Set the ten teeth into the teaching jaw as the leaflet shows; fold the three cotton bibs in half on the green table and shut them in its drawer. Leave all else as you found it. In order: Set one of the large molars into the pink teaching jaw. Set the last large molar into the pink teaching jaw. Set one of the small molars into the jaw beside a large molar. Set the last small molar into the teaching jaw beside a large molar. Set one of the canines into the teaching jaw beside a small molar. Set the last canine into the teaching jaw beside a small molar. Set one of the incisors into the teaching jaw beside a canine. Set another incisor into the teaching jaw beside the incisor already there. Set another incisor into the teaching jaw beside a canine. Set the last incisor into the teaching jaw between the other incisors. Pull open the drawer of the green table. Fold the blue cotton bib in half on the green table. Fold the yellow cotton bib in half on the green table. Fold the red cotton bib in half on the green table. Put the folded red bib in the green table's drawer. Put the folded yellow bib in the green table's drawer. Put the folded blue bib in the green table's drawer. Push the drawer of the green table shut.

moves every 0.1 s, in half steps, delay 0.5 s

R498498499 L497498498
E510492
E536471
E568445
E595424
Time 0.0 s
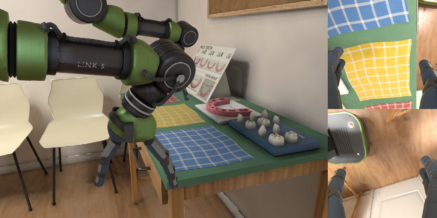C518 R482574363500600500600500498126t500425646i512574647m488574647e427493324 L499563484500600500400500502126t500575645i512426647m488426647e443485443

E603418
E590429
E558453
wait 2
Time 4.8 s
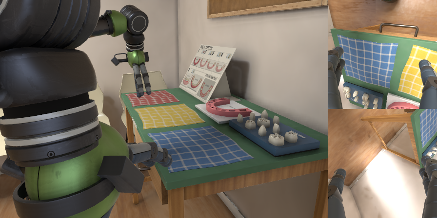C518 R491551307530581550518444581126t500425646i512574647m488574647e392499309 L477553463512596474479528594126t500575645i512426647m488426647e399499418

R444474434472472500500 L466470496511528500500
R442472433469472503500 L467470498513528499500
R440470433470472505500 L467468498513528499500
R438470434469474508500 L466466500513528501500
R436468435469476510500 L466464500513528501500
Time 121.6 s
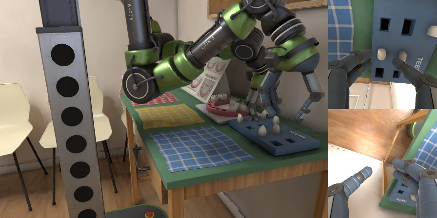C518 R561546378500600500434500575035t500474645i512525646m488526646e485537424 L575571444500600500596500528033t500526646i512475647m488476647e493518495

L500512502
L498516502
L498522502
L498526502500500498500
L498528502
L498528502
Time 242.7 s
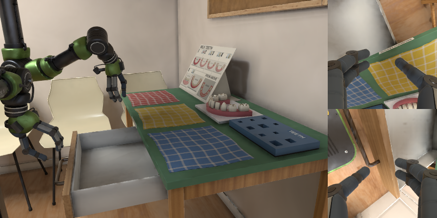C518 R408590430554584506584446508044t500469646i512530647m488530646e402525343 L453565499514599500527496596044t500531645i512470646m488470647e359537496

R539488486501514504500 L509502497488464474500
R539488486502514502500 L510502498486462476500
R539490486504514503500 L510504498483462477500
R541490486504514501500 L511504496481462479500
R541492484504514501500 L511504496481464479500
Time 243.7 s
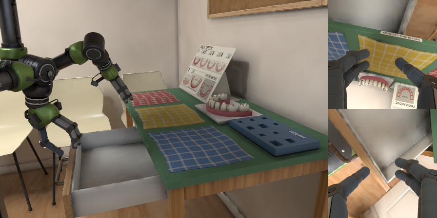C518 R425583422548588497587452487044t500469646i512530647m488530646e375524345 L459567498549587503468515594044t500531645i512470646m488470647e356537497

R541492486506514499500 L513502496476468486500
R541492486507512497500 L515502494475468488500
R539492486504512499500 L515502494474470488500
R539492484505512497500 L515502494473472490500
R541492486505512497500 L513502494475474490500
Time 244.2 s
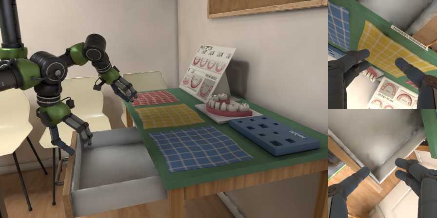C518 R434582419547588496586453478044t500469646i512530647m488530646e366525354 L462567497559580505449533579044t500531645i512470646m488470647e356537496

R541492486507512497500 L515502492475476492500
R540492488506512499500 L515502492475478494500
R541494486506512499500 L515502492476480496500
R542492488505512497500 L515502492476482498500
R542492488505512497500 L517502493476484498500
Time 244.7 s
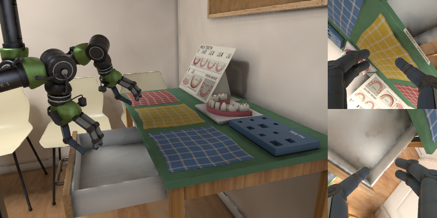C518 R444580416547588495582454467044t500469646i512530647m488530646e361527364 L466568496566575505435554554044t500531645i512470646m488470647e358537496

R542492490506512499500 L517502493476484498500
R542494492506512499500 L518502491478484499500
R542494492506512499500 L518500489478484499500
R542494492506512499500 L518500491480484499500
R541492494506512499500 L518500491480484499500
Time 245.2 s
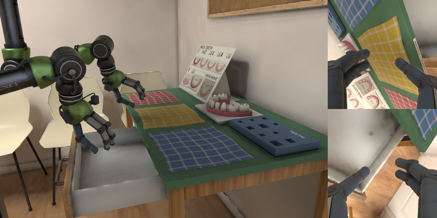C518 R453579413548588494578455457044t500469646i512530647m488530646e362529373 L470569494568573503430564531044t500531645i512470646m488470647e360537495

R541494496506512501500 L518502489480486499500
R543494496506512501500 L518502487478486501500
R543494498508512501500 L518502489478486501500
R543494498508512499500 L520500489477484503500
R542494500508510499500 L520500487479484503500
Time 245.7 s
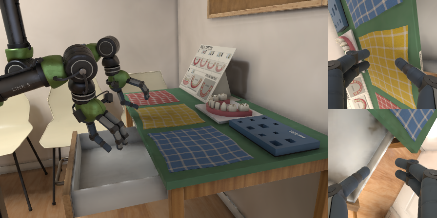C518 R463577411548588494574456448044t500469646i512530647m488530646e367532379 L474569492569572499428569511044t500531645i512470646m488470647e364537495

R542494502508510499500 L520500485479484503500
R542494502508512501500 L520502485479484507500
R542494504508512503500 L522500485476482509500
R542496504507512505500 L522500485476480511500
R544494507508512503500 L523500483476478511500
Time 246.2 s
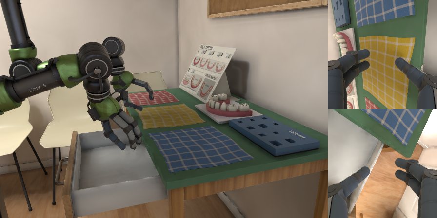C518 R471576410547588495569460440044t500469646i512530647m488530646e375535384 L478570490569572496428569493044t500531645i512470646m488470647e369537494

R544496507508512503500 L523500481476476511500
R542494506508512503500 L523500481476476511500
R542496506507512505500 L523500481476474513500
R541494508507512505500 L525500482476472514500
R543496509507512507500 L525500482477468517500
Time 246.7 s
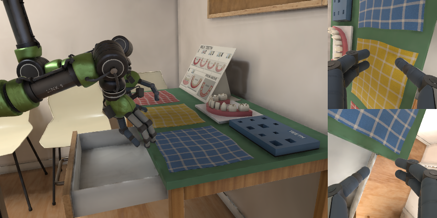C518 R482575411545589496564465431044t500469646i512530647m488530646e385537387 L484570486566575493427561470044t500531645i512470646m488470647e376537495

R543496509507514509500 L525500482477466519500
R544496507507514509500 L523500481479466521500
R541494508507514509500 L525498482480466523500
R541494508507514509500 L525498482482464524500
R541494508507512509500 L525498482484464526500
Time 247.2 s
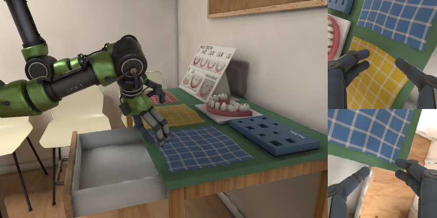C518 R492574412541591497558471424044t500469646i512530647m488530646e396537388 L489571482560579491430547446044t500531645i512470646m488470647e383536495

R543496509506512511500 L525500482486464526500
R543496509506514511500 L525500482488464526500
R543494509506514511500 L525500482490462527500
R542494506506514511500 L525498482492462527500
R542494506506512511500 L525498482494464527500
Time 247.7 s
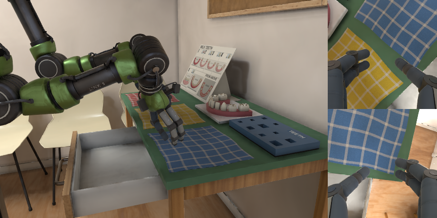C518 R502574414534594498551479417044t500469646i512530647m488530646e408537390 L495571478548587493442526423044t500531645i512470646m488470647e393533495

R543494509504512511500 L525498480494464527500
R541496508504512511500 L527500480494464525500
R539496508504512513500 L525500482494464523500
R525496506 L516500488498474516500
L507498493
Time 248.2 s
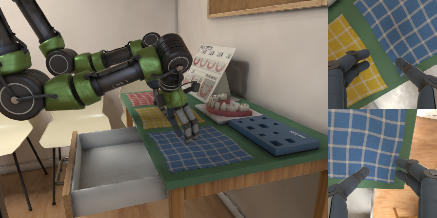C518 R511573416526597499544488411044t500469646i512530647m488530646e420534391 L500572474531595496463508407044t500531645i512470646m488470647e404529494

R500496502500502500500
hold
hold
R510500502499504506500 L509500493499486506500
R522498503500506512500 L520502487498472512500
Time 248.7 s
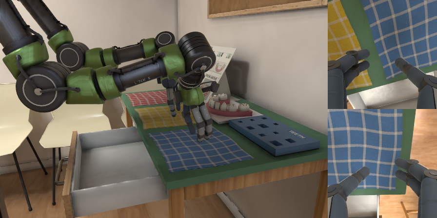C518 R520573418517599501537494407044t500469646i512530647m488530646e432530392 L506572470513599498488499401044t500531645i512470646m488470647e415524492

R529496506500508516500 L529500480500462514500
R527496506502508516500 L530502478500458514500
R521496505500506514500 L528500478500462510500
R516494502500506512500 L521500481499466508500
R512496504500504510500 L516498486499474504500
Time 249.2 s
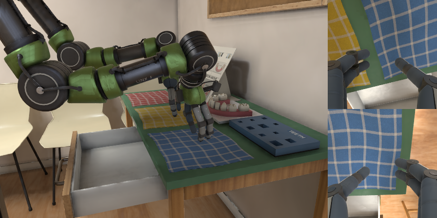C518 R521573418516599500535495407044t500469646i512530647m488530646e433530392 L506572469511599498492499400044t500531645i512470646m488470647e415523492

R508496503501504508500 L511498492500480502500
R506498503
hold
hold
hold
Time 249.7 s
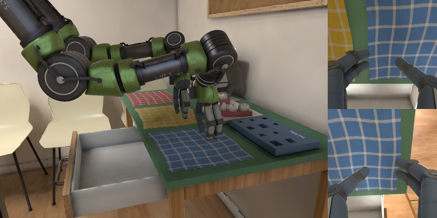C518 R527572419504600500531499405044t500469646i512530647m488530646e444525393 L513573464501600500521500402044t500531645i512470646m488470647e422518489

hold
hold
hold
R496498501
L498498500
hold
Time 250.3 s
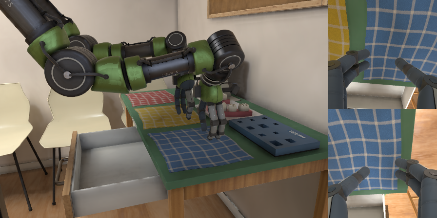C518 R528572419500600500529500404044t500469646i512530647m488530646e447523394 L515573463500600500529500404044t500531645i512470646m488470647e423518489

hold
R498498502
hold
B503500500
B512500500
B525500500
B536500500
B542500500
B543500500
